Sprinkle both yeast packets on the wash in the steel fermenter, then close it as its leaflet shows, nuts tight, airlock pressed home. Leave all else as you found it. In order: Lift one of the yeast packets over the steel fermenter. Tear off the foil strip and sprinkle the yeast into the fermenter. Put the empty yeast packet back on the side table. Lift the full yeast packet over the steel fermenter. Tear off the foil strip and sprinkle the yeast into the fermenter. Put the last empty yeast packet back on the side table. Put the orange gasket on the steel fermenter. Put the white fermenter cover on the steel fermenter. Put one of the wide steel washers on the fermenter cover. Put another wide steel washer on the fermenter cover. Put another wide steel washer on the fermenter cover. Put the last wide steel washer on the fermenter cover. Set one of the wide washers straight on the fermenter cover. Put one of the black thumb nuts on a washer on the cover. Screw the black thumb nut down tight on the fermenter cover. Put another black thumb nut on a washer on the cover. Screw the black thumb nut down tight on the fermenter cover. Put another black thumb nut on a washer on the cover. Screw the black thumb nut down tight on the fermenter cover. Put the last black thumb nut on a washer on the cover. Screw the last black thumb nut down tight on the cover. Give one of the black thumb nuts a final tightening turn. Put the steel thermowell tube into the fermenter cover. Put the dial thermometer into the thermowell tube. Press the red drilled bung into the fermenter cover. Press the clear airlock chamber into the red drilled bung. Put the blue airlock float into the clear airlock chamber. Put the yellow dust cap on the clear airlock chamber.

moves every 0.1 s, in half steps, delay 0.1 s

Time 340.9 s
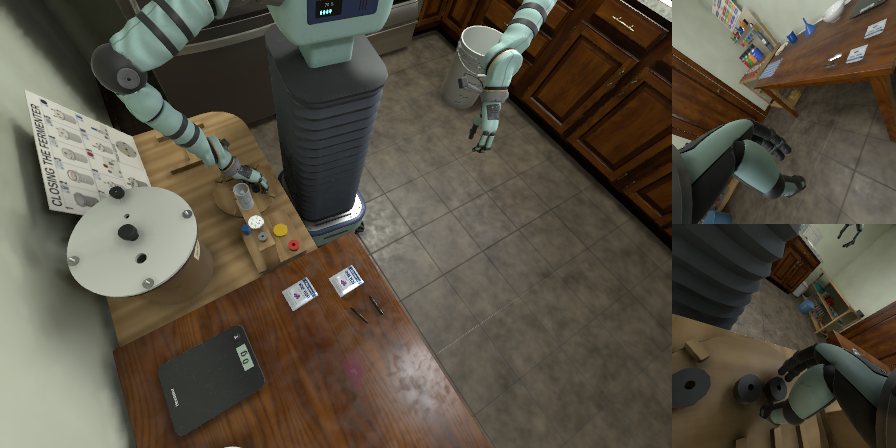C563 R449719391500600500598500483042t513512604i517566605m503567605e402607386 L612660399500600500487500599033t513483604i517439605m503438605e640580479

Rt500505500i500495500m500495500
Rt500504500i500495500m500495500
Rt500504500i500495500m500495500
Rt500504500i500495500m500495500
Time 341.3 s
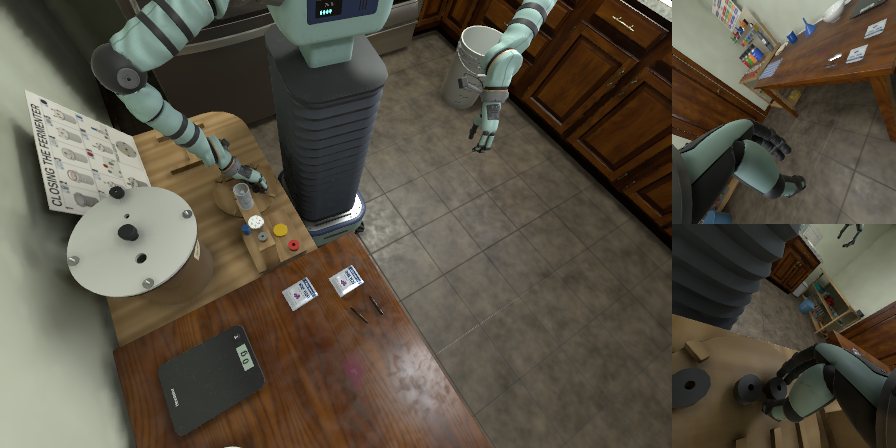C563 R449719391500600500598500483029t513518605i517560605m503560605e402607386 L612660399500600500487500599033t513483604i517439605m503438605e640580479

Rt500504500i500495500m500495500
Rt500504500i500495500m500495500
Rt500499500i501500500m500495500
Ri500501500m500495500
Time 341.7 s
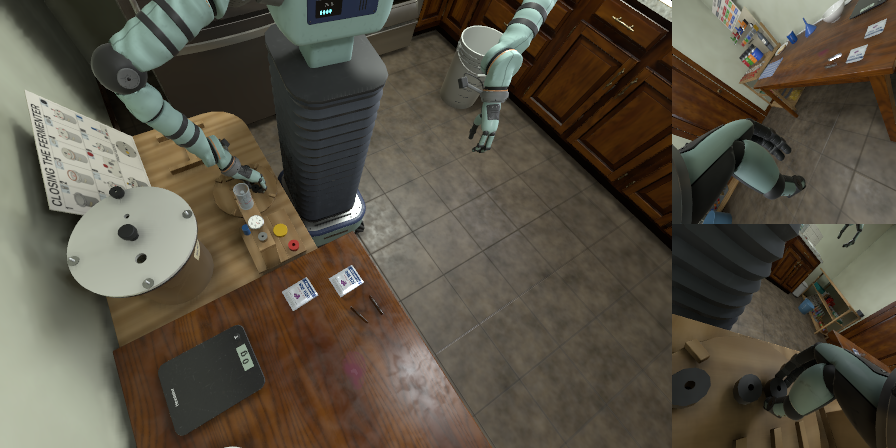C563 R449719391500600500598500483023t513520605i517556606m503555605e402607386 L612660399500600500487500599033t513483604i517439605m503438605e640580479

Rt500507499i500496499m501499500
Rt501513497i499492498m501499499
R499488501t500510498i500494499m500500499
R499472501t500509498m500498499
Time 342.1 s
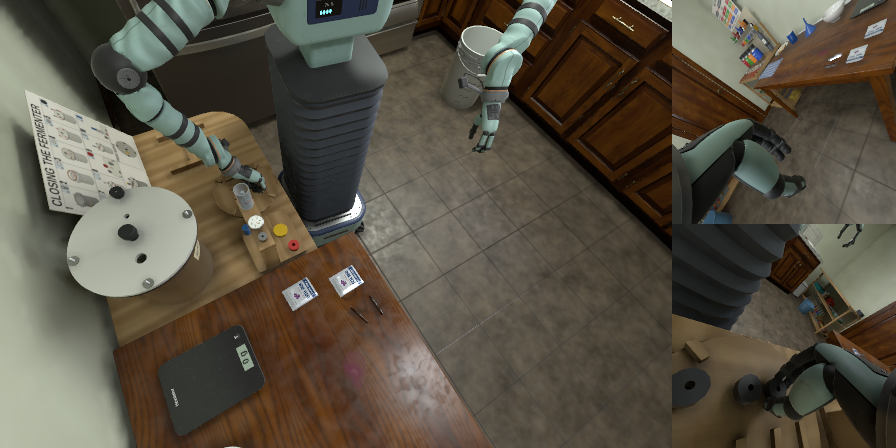C563 R449719391500600500598500483021t513521605i518555605m504554606e401607386 L612660399500600500487500599033t513483604i517439605m503438605e640580479

R500452500500502500500t500509498i500493498m500497499
R498432496500506500500t501510498
R495418488500516500500i499492498e474426511
R493406478500526500500t501512497i499492498m500497498e474420520
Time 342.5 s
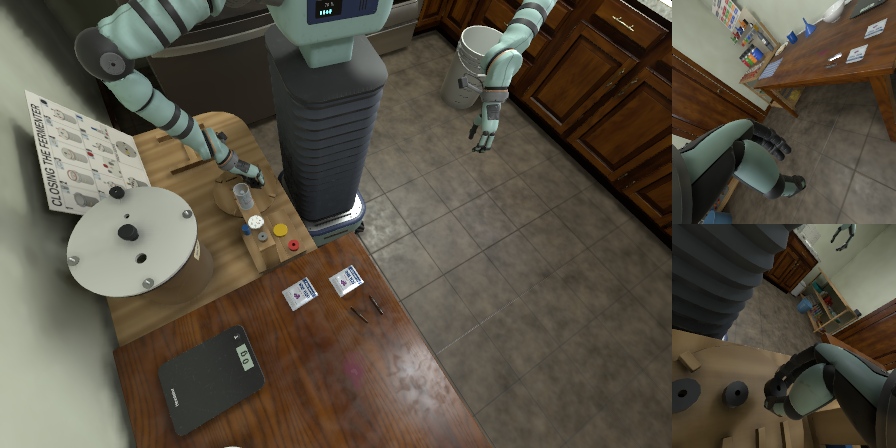C563 R449710390500600500598500480020t513521605i518555605m503554605e398599387 L612660399500600500487500599033t513483604i517439605m503438605e640580479

R490400472500532500500t501514496i499491497m500496498e470414530
R489400471501536499500i500490497
R490400469499536499500
R488398468499536499500
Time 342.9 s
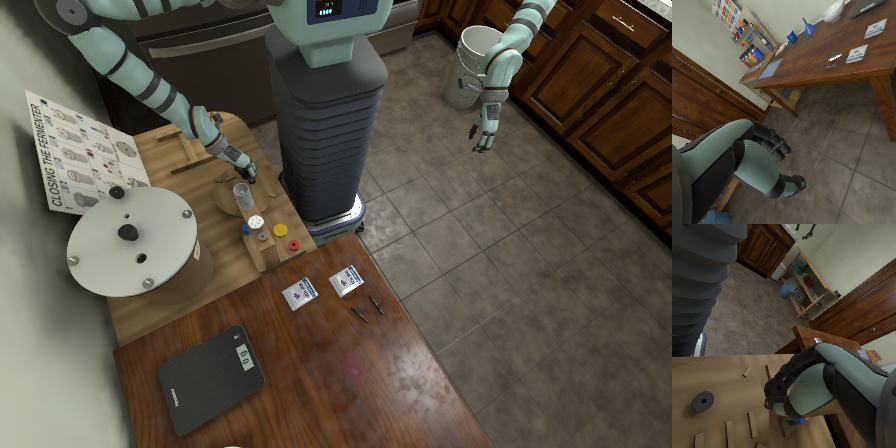C563 R447689384500600501591500459020t513522604i518555605m503553605e392580394 L612660399500600500487500599033t513483604i517439605m503438605e640580479

R487400467500536500500
R485402463500536500500
R485404454500536497500
R482410446500534497500
